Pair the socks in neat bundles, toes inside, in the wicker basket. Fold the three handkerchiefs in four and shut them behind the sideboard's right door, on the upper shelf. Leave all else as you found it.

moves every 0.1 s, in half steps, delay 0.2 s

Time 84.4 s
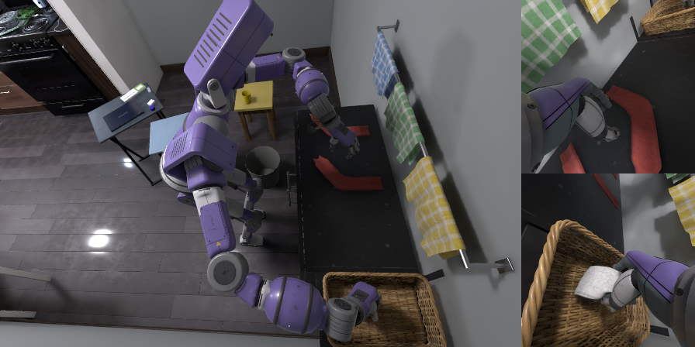C558 R549723260529591472556508583014t516531624i521561625m504560625r487555622e458666278 L551707393500600500414500551045t515483625i521424625m504423625r487423622e511661479

R501522503506500511500
R499518502505500508500
R499514502504502506500
hold
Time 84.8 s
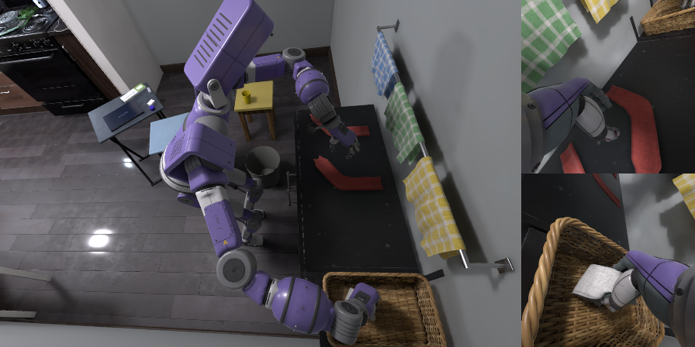C558 R549729261520595476556509583014t516531624i521561625m504560625r487555622e463669281 L552707393500600500414500551045t515483625i521424625m504423625r487423622e511661479

hold
hold
hold
Rr500501500
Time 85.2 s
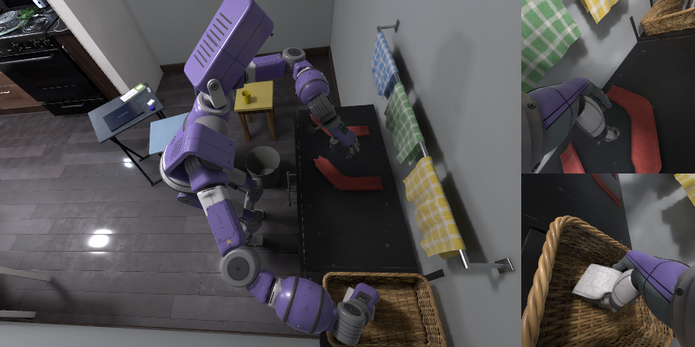C558 R549729261519595477556509582014t516531624i521561625m504560625r487555622e464669281 L551707393500600500414500551045t515483625i521424625m504423625r487423622e511661479

Rt499493501i500508501m500508501r499510502
Rt499478502i500523502m500518502r499526502
R498502499t500470500i500531500m500529500r500537499
Rt500476499i500524498
R500500500i500512498m500516498r501515498
hold
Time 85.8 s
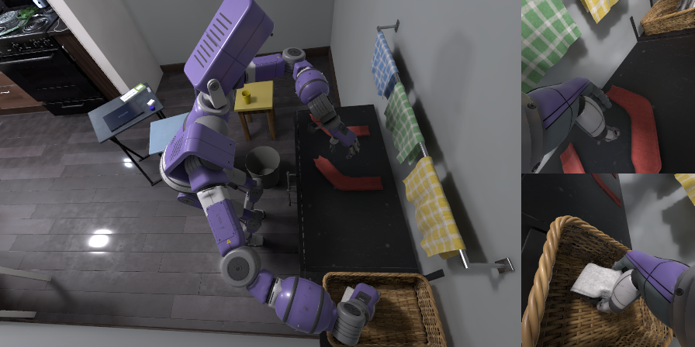C558 R548730261519595477556509582064t515507625i521588627m504584627r487587623e464669281 L551707393500600500414500551045t515483625i521424625m504423625r487423622e511661479

Rt500498500
hold
hold
hold
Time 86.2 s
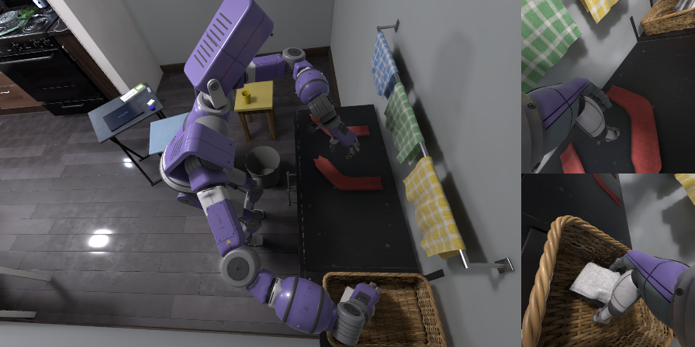C558 R548730261519595477556509582082t515498624i521595625m504595625r487595622e464669281 L551707393500600500414500551045t515483625i521424625m504423625r487423622e511661479

hold
hold
R499500497
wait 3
R500502500
hold
hold
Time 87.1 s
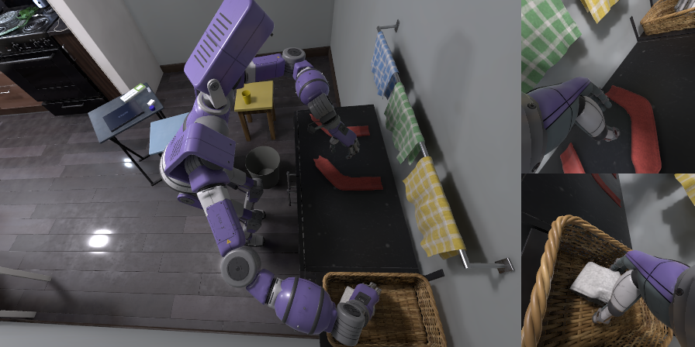C558 R548730261519595477556509582082t515498624i521595625m504595625r487595622e464669281 L551707393500600500414500551045t515483625i521424625m504423625r487423622e511661479

hold
hold
R499500497
hold
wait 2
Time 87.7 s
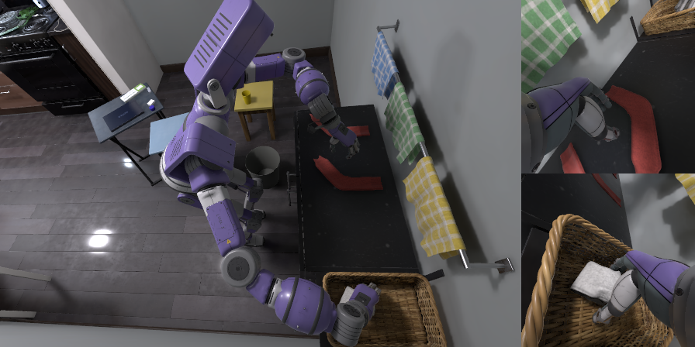C558 R548730260519595477556509582082t515498624i521595625m504595625r487595622e464669281 L551707393500600500414500551045t515483625i521424625m504423625r487423622e511661479

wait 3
R498502499
hold
R501500498
R501500498
hold
hold
